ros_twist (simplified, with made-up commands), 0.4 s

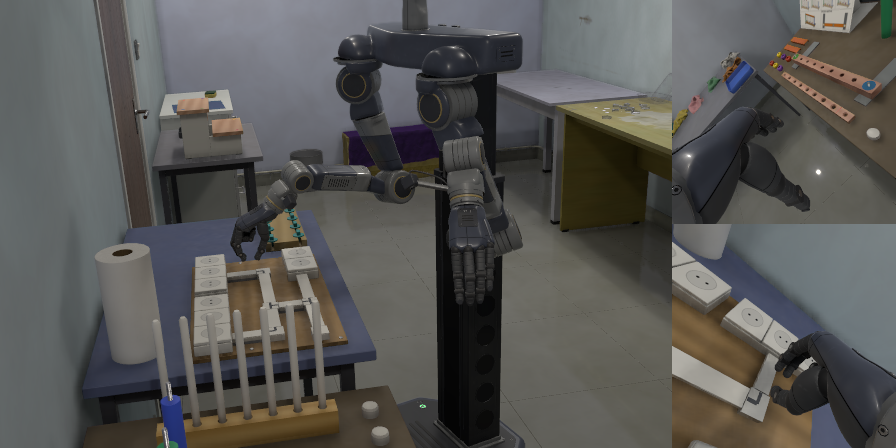R 436 -168 73, 12 -3 -99, 96 -27 12, 19, tips 15 29 124, 23 64 125, 6 63 125, -9 40 66, -21 39 59. L 268 539 215, 0 0 -100, -50 -87 0, 96, tips 15 12 123, 21 -106 124, 4 -106 125, -13 -107 122, -28 -104 102. Base. Camera 975 1588 772, -39 -86 -33, -90 43 -6

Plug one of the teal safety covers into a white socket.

right_twist: {linear: {x: -0.074, y: -0.203, z: 0.029}, angular: {x: 0.01, y: 0.06, z: 0.00}}
right_gripper: {position: 0.017}
right_thumb: {thumb_x: 0.000, thumb_y: -0.003, thumb_z: 0.000}
right_index: {index_x: -0.001, index_y: 0.001, index_z: 0.001}
right_middle: {middle_x: 0.000, middle_y: 0.003, middle_z: 0.000}
right_ring: {ring_x: -0.002, ring_y: 0.000, ring_z: 0.001}
right_little: {little_x: 0.002, little_y: 0.000, little_z: 0.003}
left_twist: {linear: {x: -0.001, y: 0.001, z: 0.000}, angular: {x: 0.00, y: 0.00, z: 0.00}}
left_gripper: {position: 0.096}
left_thumb: {thumb_x: 0.000, thumb_y: 0.000, thumb_z: 0.000}
left_index: {index_x: 0.000, index_y: 0.000, index_z: 0.000}
left_middle: {middle_x: 0.000, middle_y: 0.000, middle_z: 0.000}
left_ring: {ring_x: 0.000, ring_y: 0.000, ring_z: 0.000}
left_little: {little_x: 0.000, little_y: 0.000, little_z: 0.000}
cmd_vel: {linear: {x: 0.000, y: 0.000}, angular: {z: 0.000}}
